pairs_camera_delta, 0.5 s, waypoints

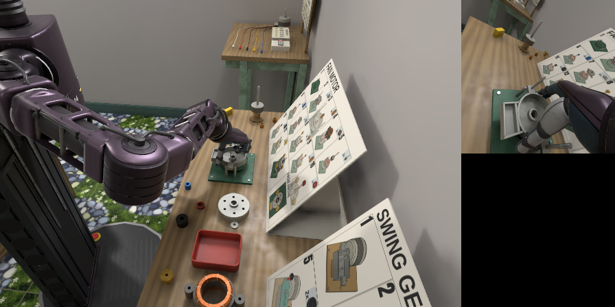R 5 5 835, -1 77 64, 77 -40 49, 81, tips 13 -10 103, 20 90 104, 5 89 105, -8 34 55, -17 32 49. Base. Camera 578, 0 -78 -63

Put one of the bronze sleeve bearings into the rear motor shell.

position x=+0 y=-18 z=-14 thumb thumb_x=+0 thumb_y=+0 thumb_z=+0 index index_x=+0 index_y=+0 index_z=+0 middle middle_x=+0 middle_y=+0 middle_z=+0 ring ring_x=+0 ring_y=+0 ring_z=+1 little little_x=+0 little_y=+1 little_z=+2
